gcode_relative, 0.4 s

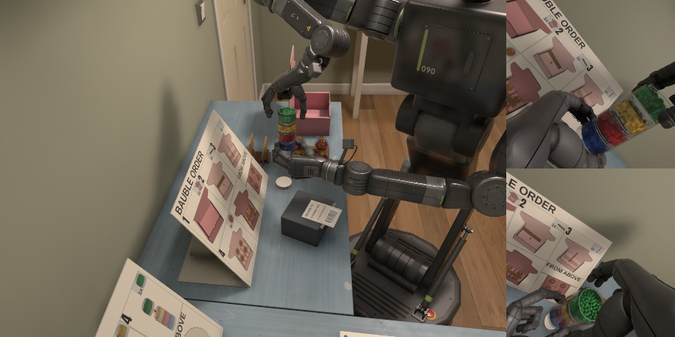R 357 -283 290, 2 1 -100, 48 -88 1, 75, tips 14 2 124, 24 92 125, 6 92 125, -10 39 62, -22 39 57. L 364 -276 189, -38 -93 -1, -93 38 0, 45, tips 13 -14 124, 23 -74 126, 6 -74 125, -10 -38 58, -22 -42 51. Base. Camera 999 294 829, -50 -58 -64, -71 70 -7

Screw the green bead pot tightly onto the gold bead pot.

T1 G91 G1 X-0.2 Y-0.2 Z22.6 A0.0 B0.0 C0.0 S75.1
T1 M100 (ring) 0.0 0.4 1.0
T1 M100 (little) -0.3 -0.1 1.1
T2 G91 G1 X0.0 Y0.0 Z0.0 A0.0 B0.0 C0.0 S30.5
